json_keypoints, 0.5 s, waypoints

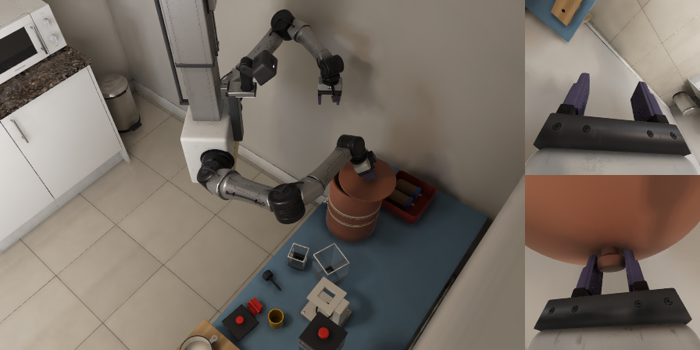R 618 -183 1096, 50 4 -86, -8 100 0, 35. L 469 170 1129, 0 -1 -100, -100 1 0, 64. Base. Camera 360 -1265 2432, -8 62 -78, 100 7 -5
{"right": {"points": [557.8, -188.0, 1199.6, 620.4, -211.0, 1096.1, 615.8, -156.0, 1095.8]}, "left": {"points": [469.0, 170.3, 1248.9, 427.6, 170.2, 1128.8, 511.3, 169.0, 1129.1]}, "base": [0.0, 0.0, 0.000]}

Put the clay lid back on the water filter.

{"right": {"points": [533.0, -156.3, 1174.2, 594.0, -161.3, 1070.5, 592.3, -141.3, 1070.4]}, "left": {"points": [469.3, 169.9, 1249.0, 427.9, 169.7, 1128.8, 511.7, 168.6, 1129.1]}, "base": [-0.1, 0.0, 0.000]}
